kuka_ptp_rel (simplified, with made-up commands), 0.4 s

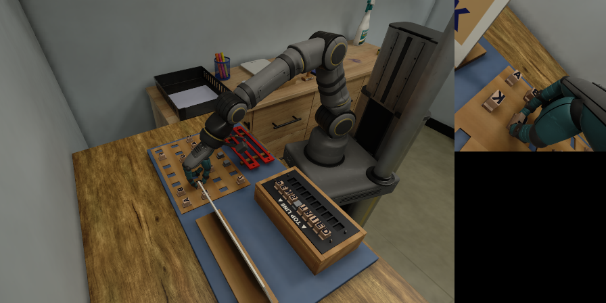R joints 2 17 18 94 -11 33 10, 556 133 40, 0 1 -100, 98 20 0, 1, tips 17 26 105, 18 51 106, 4 28 69. Torso joints 381. Base. Camera 601 609 550, -19 -73 -65, -96 27 -1

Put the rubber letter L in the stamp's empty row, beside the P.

PTP_REL {A1 -0.22, A2 -2.75, A3 0.43, A4 -1.40, A5 0.44, A6 3.86, A7 0.01}
GRIP(0.0)
